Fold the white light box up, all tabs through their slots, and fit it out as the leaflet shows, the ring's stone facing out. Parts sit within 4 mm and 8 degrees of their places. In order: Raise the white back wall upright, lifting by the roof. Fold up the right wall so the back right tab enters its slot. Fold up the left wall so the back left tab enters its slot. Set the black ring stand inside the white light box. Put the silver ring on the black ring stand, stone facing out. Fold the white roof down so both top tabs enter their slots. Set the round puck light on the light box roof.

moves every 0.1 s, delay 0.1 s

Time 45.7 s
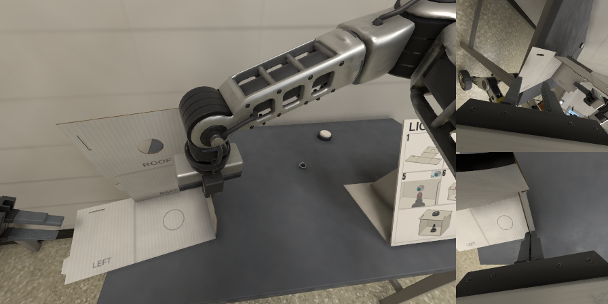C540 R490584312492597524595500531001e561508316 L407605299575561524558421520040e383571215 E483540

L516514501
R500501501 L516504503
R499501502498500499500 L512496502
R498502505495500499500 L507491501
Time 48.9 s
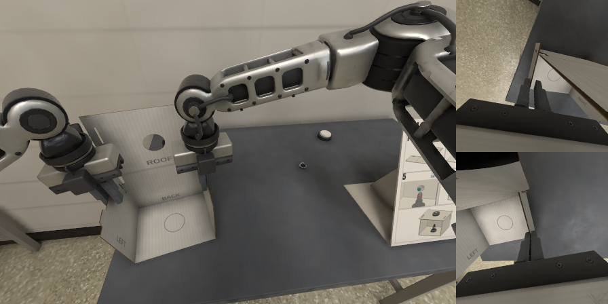C540 R488587319500600500595500531001e558514318 L439587309509600503595490531010e390553255 E483540

L504500501498500504500e504491509
L505500501498500503500e504492508
L505500502499500504500e504492508
L504500502499500504500e504492508
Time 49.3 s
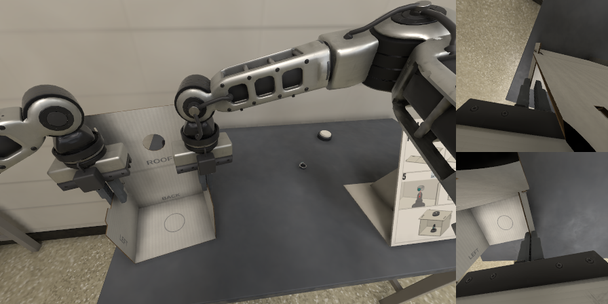C540 R488587319500600500595500531001e558515318 L441587310504600501595496531010e391550259 E483540

L504500501499500504500e505493508
L503500501499500503500e504494506
L502500501e502494504
Le501497502
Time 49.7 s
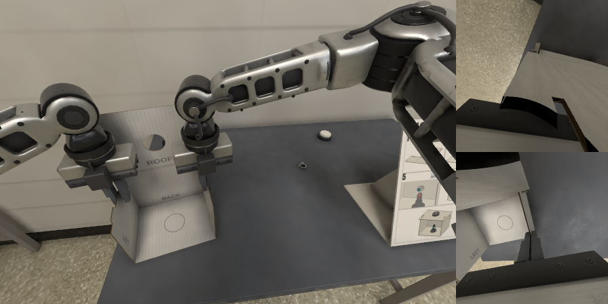C540 R488587319500600500595500531001e558515319 L442587310498600499595502531010e393547262 E483540

hold
hold
R500501500500500500525 L501500500500500500515
R500499500 L500498499e498495499
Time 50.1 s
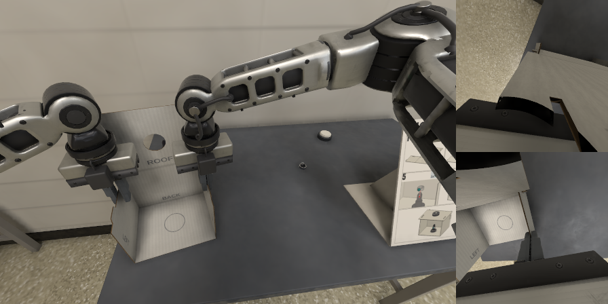C540 R488587319500600500595500531013e558515318 L443587310498600499595502531010e393546262 E483540

R500492500 L498491498500500499500e496488498
R501483499500502500500 L495483497e493483496
R508476501500508500500 L489478494501501499500e488477490
R518474504500516500514 L480475490502501499524e483480481
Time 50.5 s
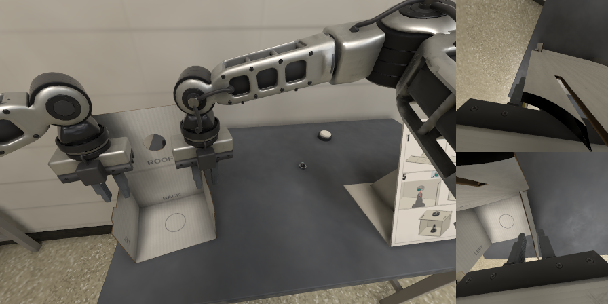C540 R489581319500600500596500526026e560511317 L440580309499600500595501531025e390539259 E483540

R531479510500531500500 L465479484504502500500e475487466
R541488516500544500500 L451488479505503501500
R543496522500553499500 L441494478506504501500
R540499526500557499500 L437496479507505501500
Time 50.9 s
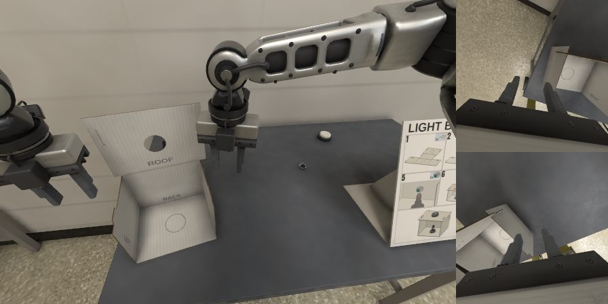C540 R505576326500600500594500467040e575509313 L421575300499600508596499527049e378536240 E483540

R531503528500556500500 L436498480508505502500
R523506528500554500500e511501495 L437498481508505503500
R517508529500553500500e502500498 L438499483507504503500
R513508530500552500500e498502501 L443499484507504502500
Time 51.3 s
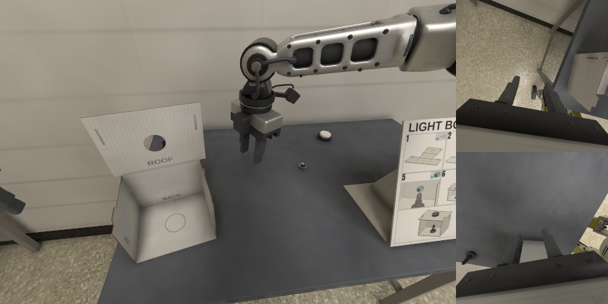C540 R516577339500600500540500408040e581509311 L393573292496598520598500520049e373535214 E483540

R510508530500551500500e495502503 L458499488505504501500
R509509528500547499500e493502504 L473499492503502501500
R507507522501536499500e494501503 L487500497502501501500
R505505514501523500500e496501502
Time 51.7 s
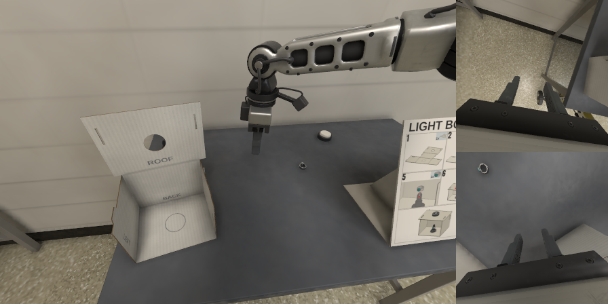C540 R520581350500600500474500404040e579510312 L380573288496597526599500516049e374534203 E483540

R502502507500511500500
R500500502500503500500
hold
hold
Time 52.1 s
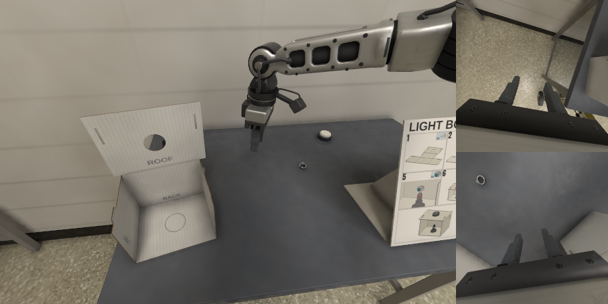C540 R520581352500600500464500407040e578510313 L380573288496597526599500516049e374534203 E483540

B500500499
B500500490
B500500473
R501501500 L501500501 B500500456
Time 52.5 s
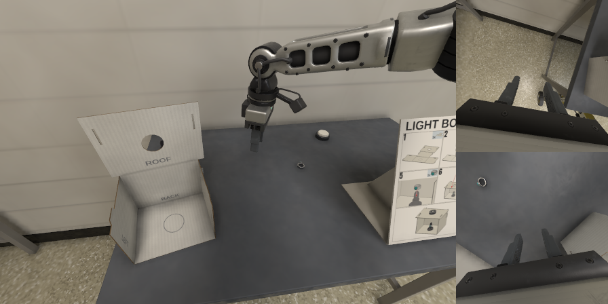C540 R520581352500600500464500407040e579510313 L380573288496597526599500516049e374534203 E483540

R502501500 B500500444
L501500501 B500500438
R501500500 B500500440
B500500449
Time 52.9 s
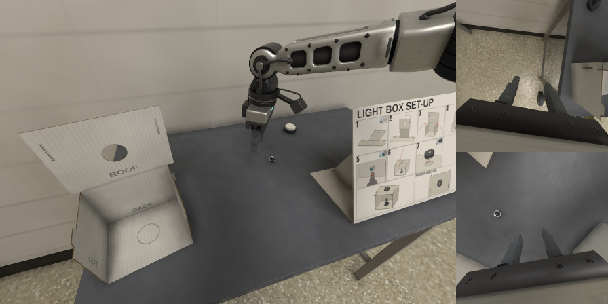C540 R521581352500600500464500407040e579510313 L381573288496597526599500516049e374534204 E483540

B500500465
L499500499 B500500483
R498499500
L499500499
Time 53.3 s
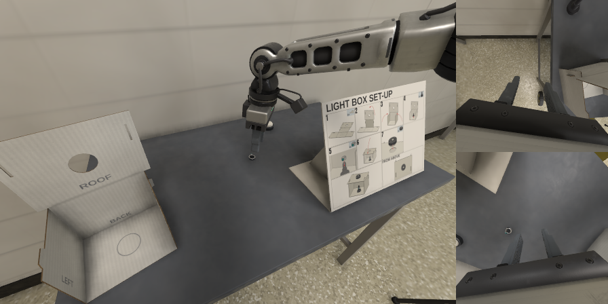C540 R520581352500600500464500407040e579510313 L380573288496597526599500516049e374534204 E483540

R499500500
hold
hold
hold
R500503505500505500500 L502501507501502500500
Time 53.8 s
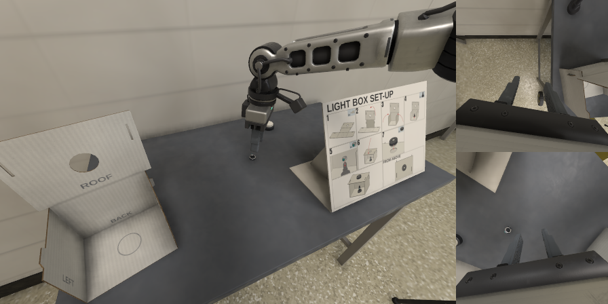C540 R520581352500600500464500407040e579510313 L380573288496597526599500516049e374534203 E483540

R501507512500512500500 L504503518503504499500
R503514523500523500500 L507507535507507499500
R504521534500533500500 L510510549510511499500
R504527540500541500500 L513511560512514498500
